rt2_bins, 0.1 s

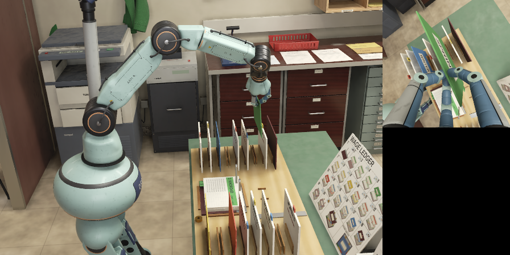R 597 160 337, 4 49 -87, 49 -77 -41, 0, tips 0 -5 145, 9 6 145, -5 4 146. Base. Camera 309 -1528 1058, 1 90 -44, 100 -4 -5

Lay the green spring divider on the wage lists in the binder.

0 127 124 134 119 117 125 215 128 128 128 128 128 128 128 128 128 128 128 128
